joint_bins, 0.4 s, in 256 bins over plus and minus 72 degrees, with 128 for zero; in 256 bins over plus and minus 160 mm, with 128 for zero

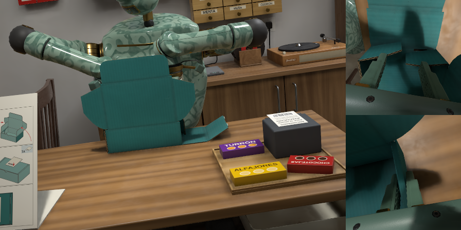R joints 136 36 -125 128 -135 75 78, 526 -153 889, 52 -1 -85, -1 -100 0, 11. L joints 116 22 -93 98 -116 110 119, 510 63 919, 0 0 -100, 98 -19 0, 54. Torso joints 193. Base. Camera 1850 63 1300, -96 -1 -28, 3 99 -13

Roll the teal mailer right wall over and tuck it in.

124 126 124 127 122 125 134 21 128 128 128 128 128 128 128 125 128 128 128 128
